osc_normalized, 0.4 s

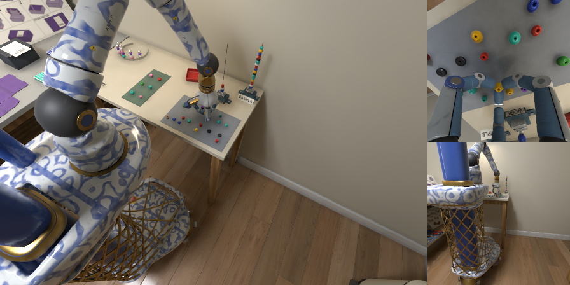R 450 -137 805, 0 0 -100, 80 60 0, 12, tips 0 -14 132, 12 7 132, -12 7 132. Base. Camera -61 -405 1479, 50 21 -84, 47 -88 6

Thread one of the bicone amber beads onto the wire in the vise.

[0.199, -0.043, 0.503, 0.000, -0.006, 0.014, 1.00, 0.000, 0.000, 0.000, 0.000, 0.000, 0.000, 0.000, 0.000, 0.000, 0.000, 0.000, 0.000]
